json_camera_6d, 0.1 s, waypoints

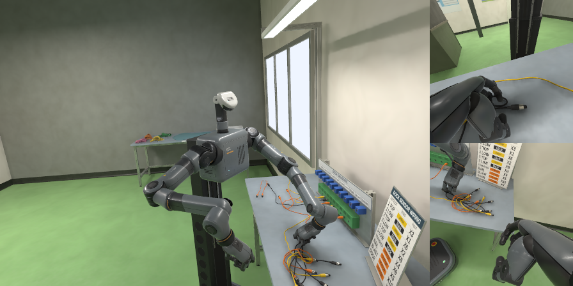R 85 445 997, -11 82 56, 93 28 -23, 12, tips 17 26 108, 26 66 109, 6 44 75, -13 41 67. L 459 489 1354, 25 76 59, 96 -29 -3, 12, tips 17 -26 107, 26 -66 109, 6 -44 75, -13 -41 67. Base. Camera 849, -9 -97 -22
{"right": {"position": [0.085, 0.445, 0.997], "rotation": [0.350, -0.496, 0.795, 0.931, 0.280, -0.235], "gripper": 0.012, "thumb": [0.017, 0.026, 0.108], "index": [0.026, 0.066, 0.109], "middle": [0.006, 0.044, 0.075], "ring": [-0.013, 0.041, 0.067]}, "left": {"position": [0.459, 0.489, 1.354], "rotation": [-0.143, -0.577, 0.804, 0.958, -0.285, -0.034], "gripper": 0.012, "thumb": [0.017, -0.026, 0.107], "index": [0.026, -0.066, 0.109], "middle": [0.006, -0.044, 0.075], "ring": [-0.013, -0.041, 0.067]}, "base": [0.000, 0.000, 0.000]}

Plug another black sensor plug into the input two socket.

{"right": {"position": [0.084, 0.445, 0.997], "rotation": [0.360, -0.495, 0.791, 0.927, 0.285, -0.243], "gripper": 0.013, "thumb": [0.017, 0.026, 0.107], "index": [0.026, 0.066, 0.109], "middle": [0.006, 0.043, 0.074], "ring": [-0.013, 0.041, 0.067]}, "left": {"position": [0.458, 0.495, 1.366], "rotation": [-0.080, -0.585, 0.807, 0.958, -0.270, -0.101], "gripper": 0.013, "thumb": [0.018, -0.026, 0.107], "index": [0.026, -0.066, 0.109], "middle": [0.006, -0.044, 0.075], "ring": [-0.013, -0.040, 0.066]}, "base": [0.000, 0.000, -0.001]}
